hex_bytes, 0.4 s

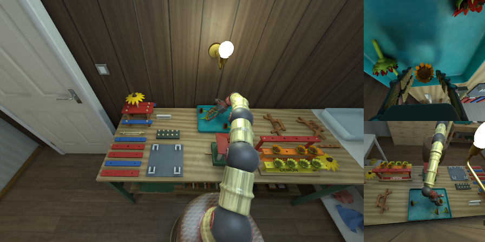R 241 874 835, -56 82 8, -15 0 -99, 67. Base. Camera 927, 0 75 67, 100 0 0

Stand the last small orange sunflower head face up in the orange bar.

7EF7EF8B97F88037F77DA800800800
